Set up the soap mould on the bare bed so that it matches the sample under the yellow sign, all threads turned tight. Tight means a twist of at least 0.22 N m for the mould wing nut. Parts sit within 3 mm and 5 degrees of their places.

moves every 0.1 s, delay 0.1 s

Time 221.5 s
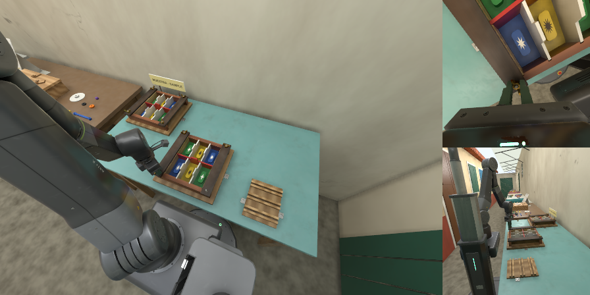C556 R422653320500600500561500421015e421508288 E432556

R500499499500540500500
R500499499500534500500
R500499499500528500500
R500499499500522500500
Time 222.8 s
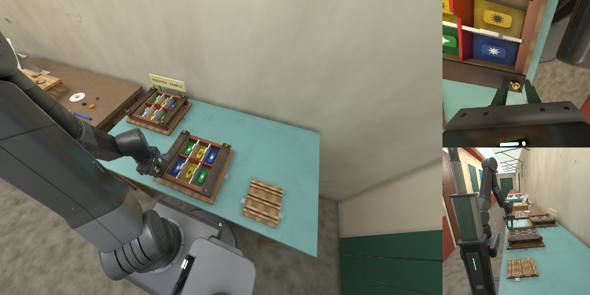C556 R422653320500600499493499400035e421508288 E432556

R499482500501499500495
R494470503501495500500
R486464508500489500500
R472470519500483500500
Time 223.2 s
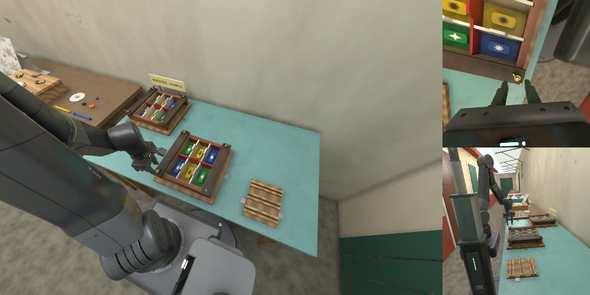C556 R420644321500600501499500400035e426504280 E432556

R459482529500478500500
R451495534499473500500
R450504534499470500500
R450508534500468500500
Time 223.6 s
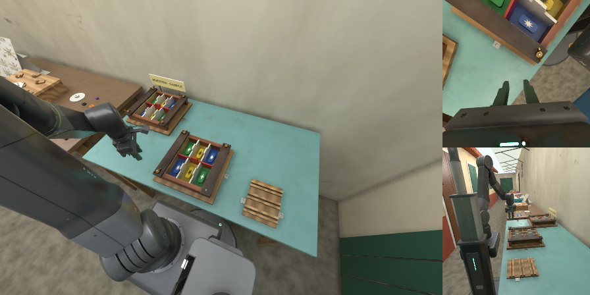C556 R402637334500600500535500406030e422505279 E432556

R451509533500466500500
R451509533500465501500
R451509534500465501500
R451510534501465501500
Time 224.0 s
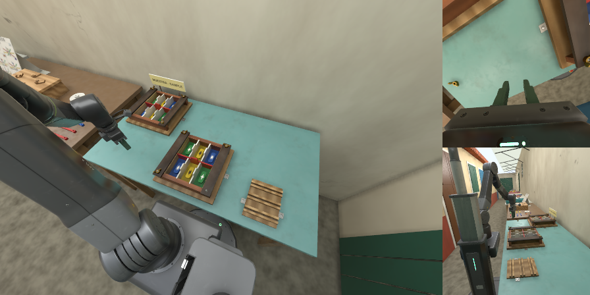C556 R380641349500600499577499436030e408513291 E432556

R452510534501464501500
R452509533500465501500
R452509533500467501500
R452511533501469500500
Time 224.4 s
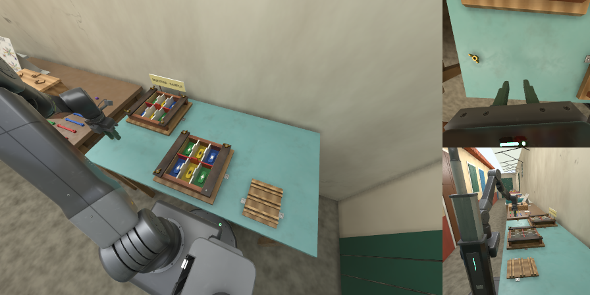C556 R358646364500600499599500485030e395525302 E432556

R453513532501471500500
R457517529500475501500
R464521525500480501500
R475524517501485501500
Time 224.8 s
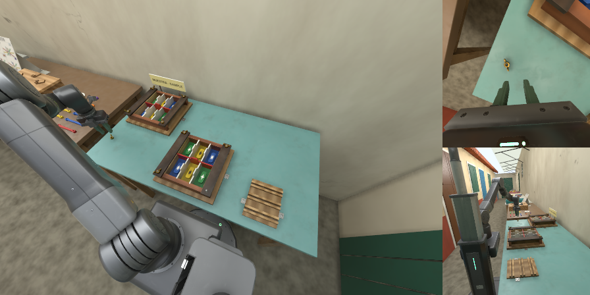C556 R338653378501600499596500526030e382542312 E432556

R485524509501490501500
R494519503501494501500
R499512500
R500506499
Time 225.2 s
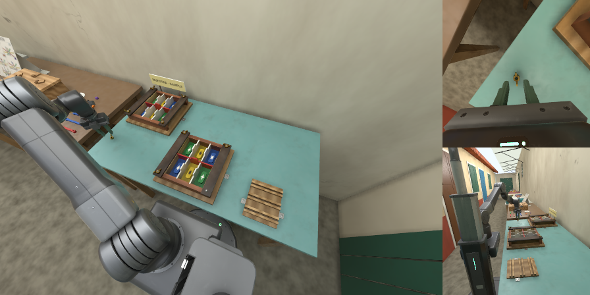C556 R332663382500600500592500540030e376554316 E432556

R501503499500500500500
hold
hold
hold
R500499499
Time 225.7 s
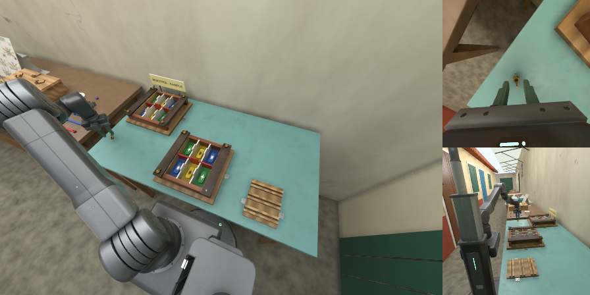C556 R332664382500600500592500540030e375555317 E432556

R500500499
R501505499
R501510499500501500500
R501513499
R500513499
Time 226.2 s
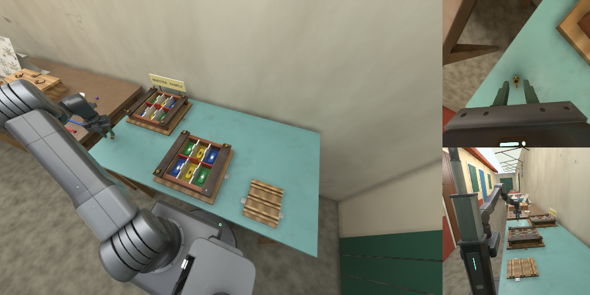C556 R333667382500600499592500539030e375557317 E432556

R500510499
R501506499500500500470
hold
hold
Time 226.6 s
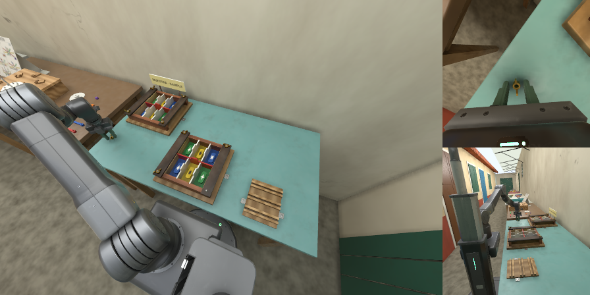C556 R332672382500600499592500539030e374559318 E432556

hold
hold
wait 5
R500497498
R500490498
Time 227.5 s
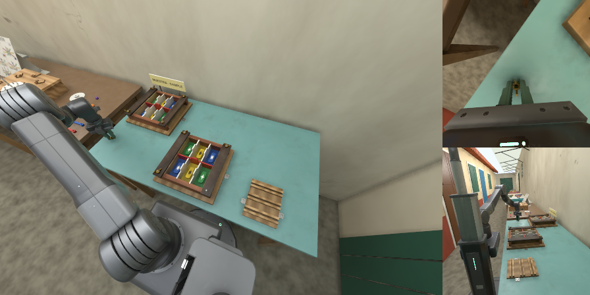C556 R333672382500600499592500539016e374559319 E432556

R502482498
R510471494500499500500
R520465488
R533467480500499500500
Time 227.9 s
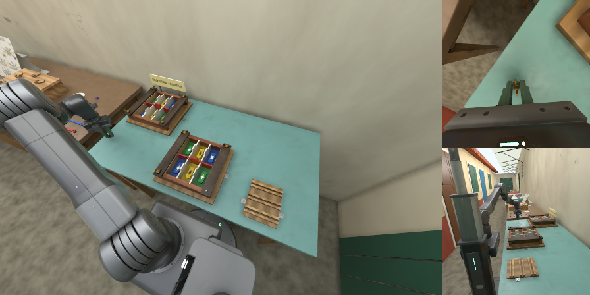C556 R334665381500600499592500539016e376554316 E432556

R545475474500498500500
R551483471
R552489469500499499500
R552493469500498499500
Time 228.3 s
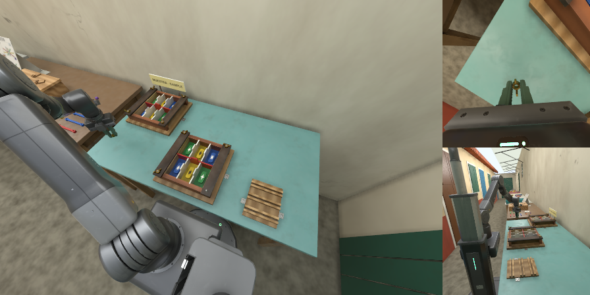C556 R352653371499600500591501541016e388535309 E432556

R553494469500498499500
R554494469499498500500
R553494469499497500500
R553494469500497499500
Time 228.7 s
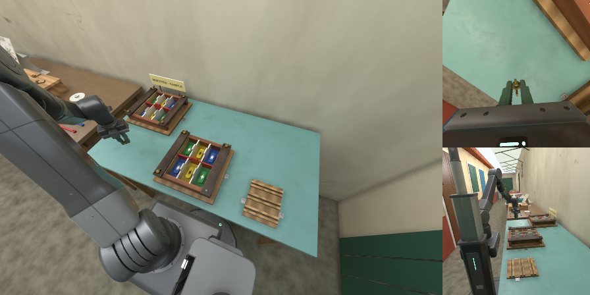C556 R375651358500600500590500544016e400522302 E432556

R553494468500498499500
R553494468500498500500
R553495469500497500500
R552495469500497499500
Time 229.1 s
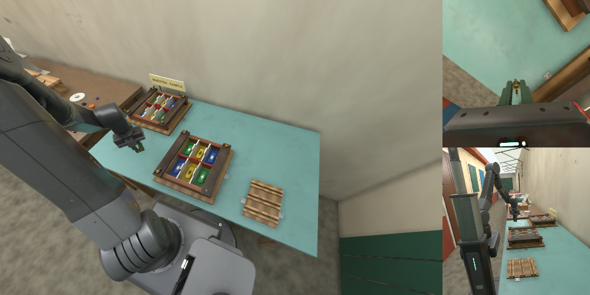C556 R399649345499600500588501547016e413513295 E432556

R552494469500498499500
R553494469500498499500
R553495469500498499500
R552495470500497499500
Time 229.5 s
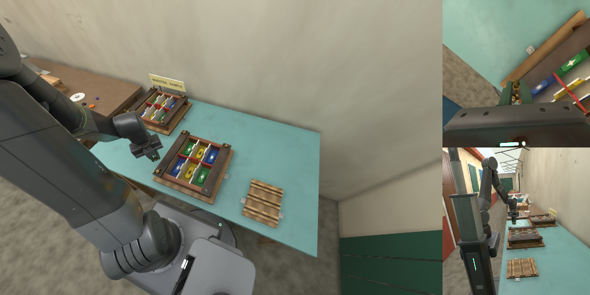C556 R422646331500600500586500551016e425507287 E432556

R552495470
R552495469500498499500
R553494469500498499500
R553495470499498499500
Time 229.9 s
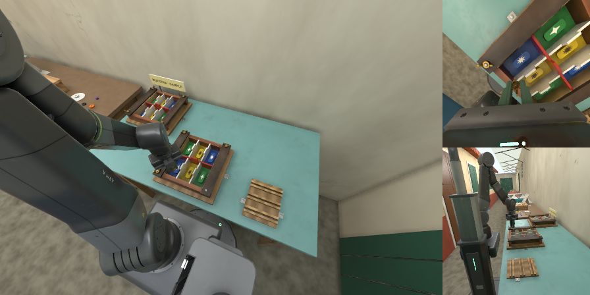C556 R445644318499600500584500554016e437503278 E432556

R552496470499498499500
R548498472
R544500474500499499500
R535505479
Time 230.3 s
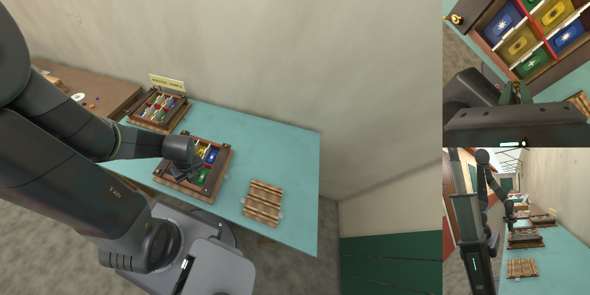C556 R468643305499600500583501556016e446501272 E432556

R525510484
R513511492
R504510498
R500507500
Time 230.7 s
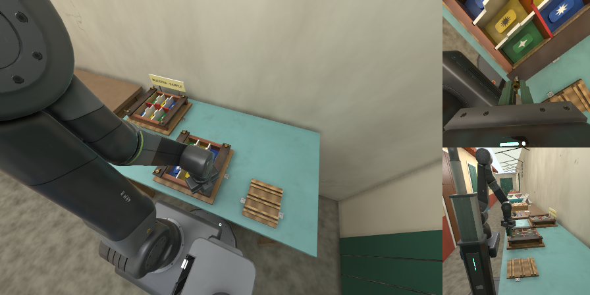C556 R479646298499600500582501557016e452502275 E432556

R499504500500499499500
hold
hold
hold
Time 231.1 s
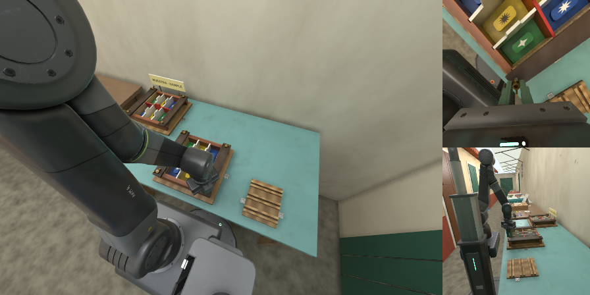C556 R479649298500600500582500557016e453503279 E432556

R499501500
R499502500
R499504500
R499505500
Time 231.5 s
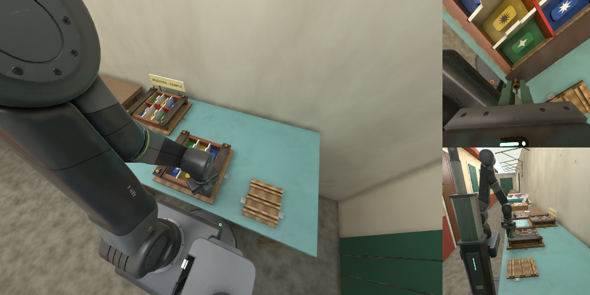C556 R479649298500600500582500557016e454503280 E432556

R499506500
R499506499
R499505499
R499503500
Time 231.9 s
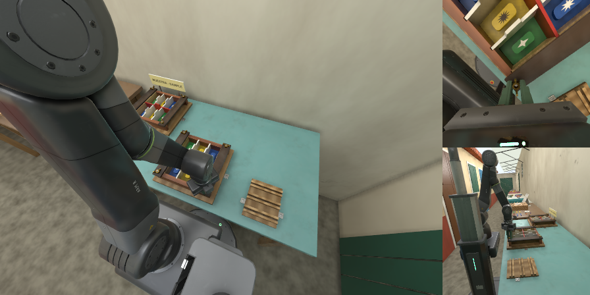C556 R479652298500600500582500557016e455505284 E432556

hold
hold
R500501499500525500500
R500501499500550500500
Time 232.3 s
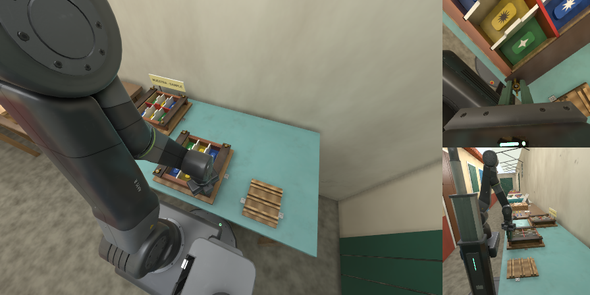C556 R479652298500600500585500553016e456505285 E432556

R500501499500558500500
R500501499500554500526
R499501499500534500500
R499501499500513500500
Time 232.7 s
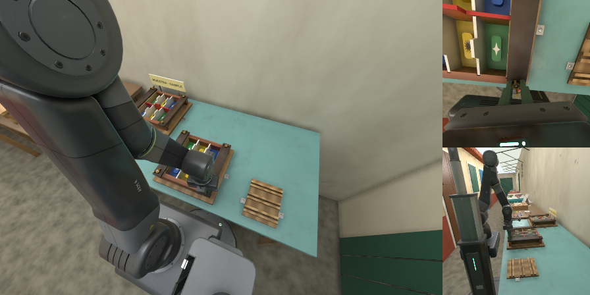C556 R479652298500600500597500477016e456505285 E432556

hold
hold
hold
R500498500
R504494499
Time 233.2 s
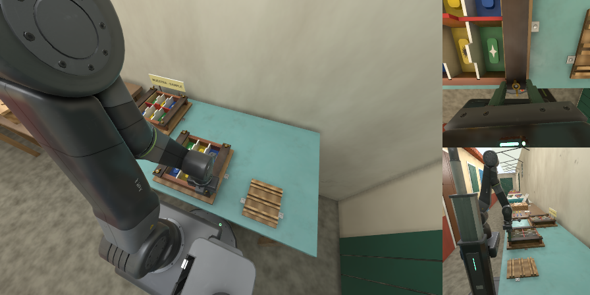C556 R479653298500600499596500472042e456505285 E432556

R507491499500499500500
R511493507500497500500
R514497516500495500500
R517500511500494500500
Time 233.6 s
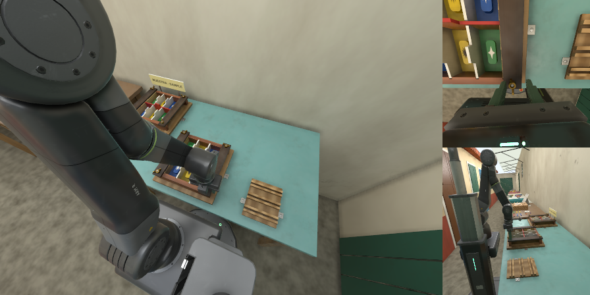C556 R482650300500600500597500474042e456504282 E432556

R518500499500493499500
R515500487500493499500
R508500478500494500500
R497500475500494500500
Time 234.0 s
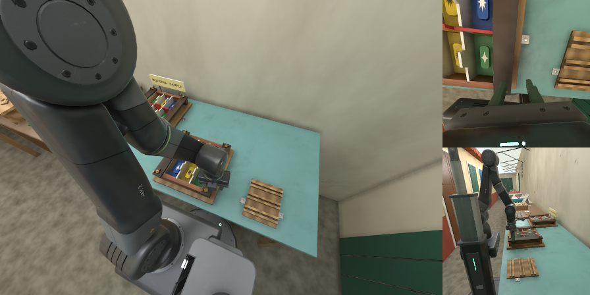C556 R490650300500600499599500484042e461505283 E432556

R488500478500493499500
R481500488500493499500
R478500500499494500500
R481500513499494500500
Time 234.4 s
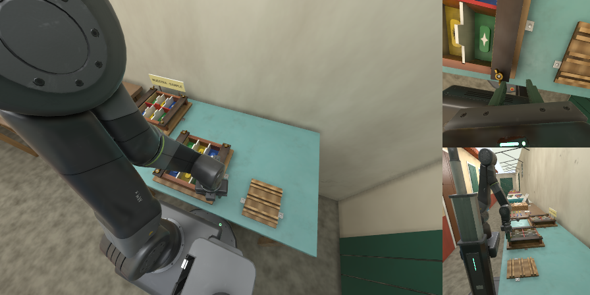C556 R486650292500600500600500493041e459504279 E432556

R488500523500493500500
R499500527500493501500
R508500525500494501500
R516500515500494500500
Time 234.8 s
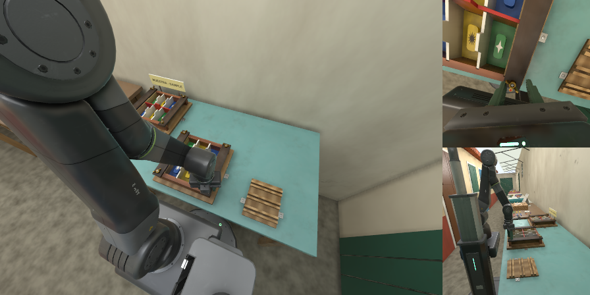C556 R482650301500600499600500503042e456505283 E432556

R520500502500494500500
R518499489501493500500
R512499479501493499500
R502500475500494499500
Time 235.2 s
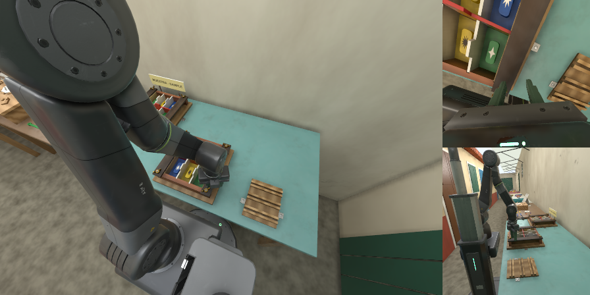C556 R489650302499600500599501513042e460506284 E432556

R492500477500494500500
R483500487500494500500
R478500497499493499500
R479500510499493500500
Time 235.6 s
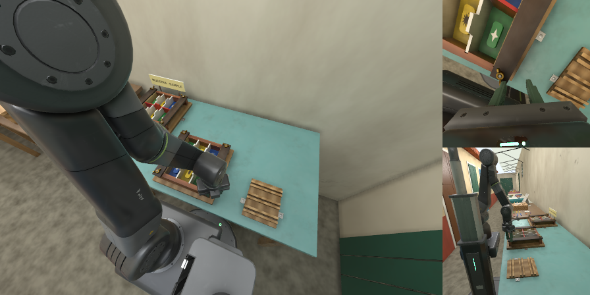C556 R487650295500600500597500522041e459504281 E432556

R483500520500494500500
R492500526500494500500
R503500526501493500500
R513500517500493501500
